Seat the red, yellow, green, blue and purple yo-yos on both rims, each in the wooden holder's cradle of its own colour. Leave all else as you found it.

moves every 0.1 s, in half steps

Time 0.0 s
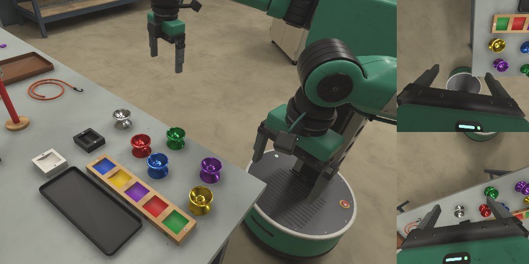C541 R484594435501600500565500424110e503550525 L546595332500600500435500576110e639552322

R503498501500500500460 L503498501
R504506495496502497460
R507518484491506496460
R509528479483512494460
R510530481475516489460
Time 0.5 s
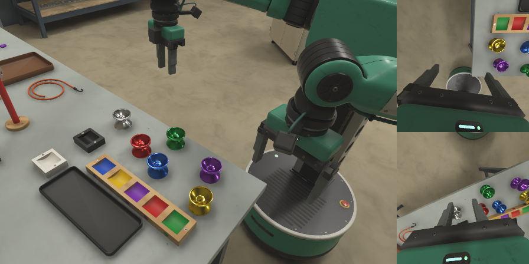C541 R485599431504600491560490420033e503553526 L546595332500600500435500576110e638551323

R509530483472518486500
R510530481470518487500
R511532478470518487500
R511532478470518487500
R510532481472520486500
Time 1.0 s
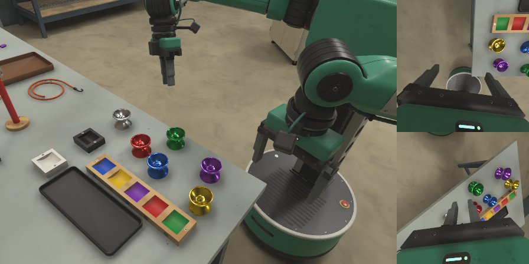C541 R487608426512592464543462418024e504561535 L546595332500600500435500576110e638551322

R510532481472520486500
R512532480470518487500
R512532480470518487500
R512532480469518485500
R511534478469520485500e509526520
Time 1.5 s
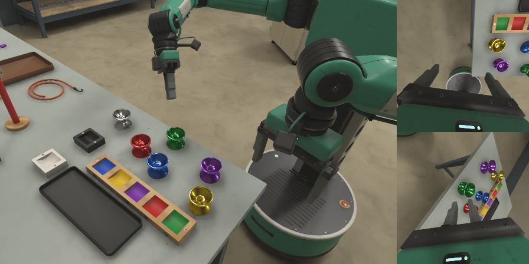C541 R489617421515577438522437426024e507570543 L546595332500600500435500576110e638552322

R510532476475518489500e506520515
R510530476482512492500e502518503
R508520482488506495500
R506508490494504497500
R503500498 L504500500
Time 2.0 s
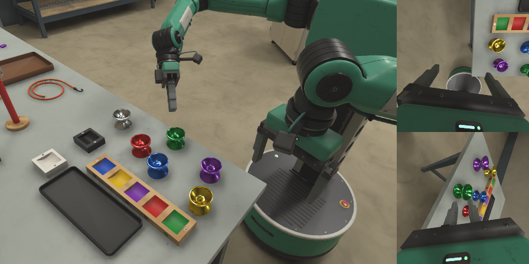C541 R490623416514568428512427433024e507573545 L546595332500600500435500576110e638551322

hold
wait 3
R504496500
R506494499
hold
hold
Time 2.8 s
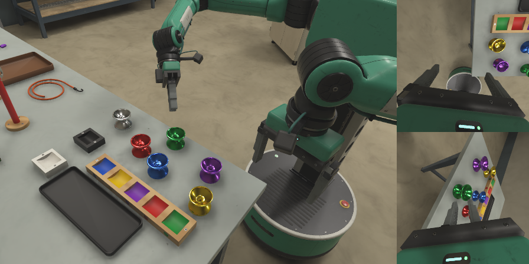C541 R491622416514568428512427433024e508573545 L546595332500600500435500576110e638551322

R502500499
R503514489
R505526477
R506532469
R508532468
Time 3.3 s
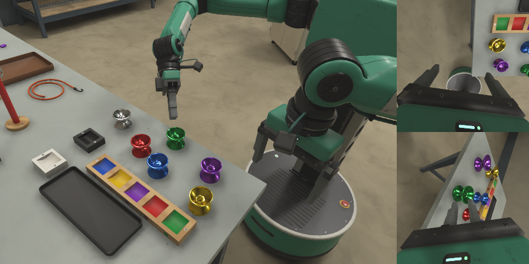C541 R491628411514568428512427433024e506575541 L546595332500600500435500576110e638551322

R508532468499500503500
R509530470
R509524475
R507516480
R503506489
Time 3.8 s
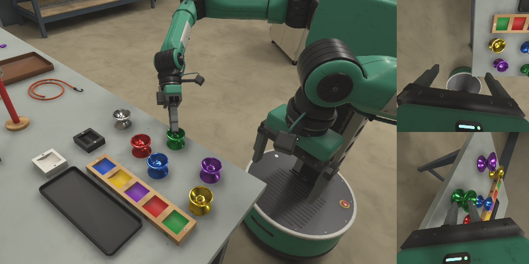C541 R493635405513568428513427433024e504579534 L546595332500600500435500576110e639551322

R503500496
hold
hold
R503498501500498500476
hold
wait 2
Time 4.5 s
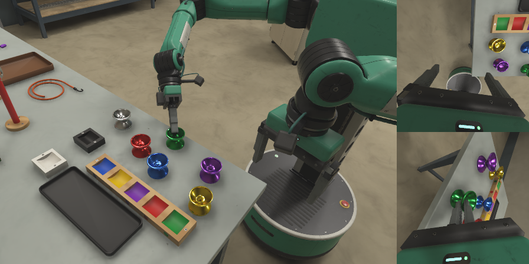C541 R492635405514568428513427433007e504579533 L546595332500600500435500576110e639551322

R503488501501504497500
R503470501503508494500
R503450496504512486500
R503440494504518479500e495476491
R504442486503524473500e493470483
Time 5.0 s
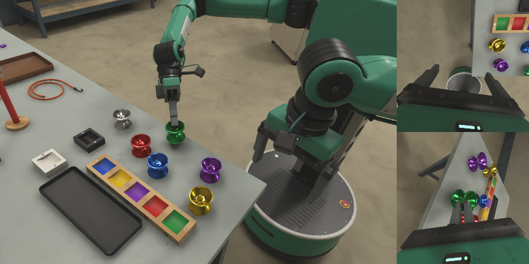C541 R493627404514569429500428431007e504575533 L546595332500600500435500576110e639552322

R505450477505526472500e492474477
R506462465505524472500e491486466
R506472458505524472500
R508478452505526472500
R507484450505526472500
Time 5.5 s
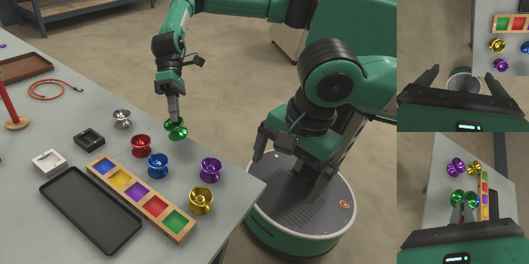C541 R493618395515568428466436431007e501570525 L546595332500600500435500576110e638552323

R507486450505526472500
R505490451505526472500
R507492450505526472500
R506492449505524472500
R506492449505524472500
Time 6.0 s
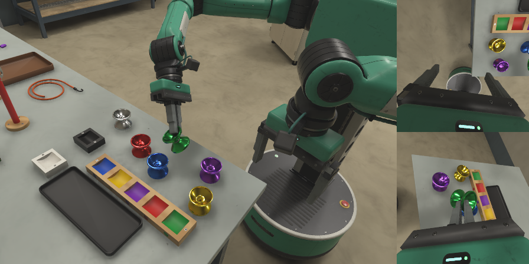C541 R494616381517568428435453440007e500569512 L546595332500600500435500576110e639552322

R507494450505526472500
R507496450505526472500
R506496449505526472500
R506496449505526472500
R507496450506526474500
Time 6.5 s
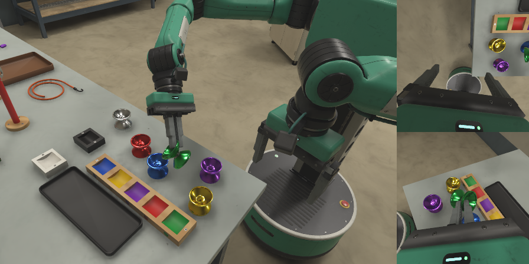C541 R495615369517567428415473455007e500567499 L546595332500600500435500576110e639552322

R505498451506524474500e505494443
R505498451505524472500
R506498449505526472500
R507500450505526472500
R504498450505526472500
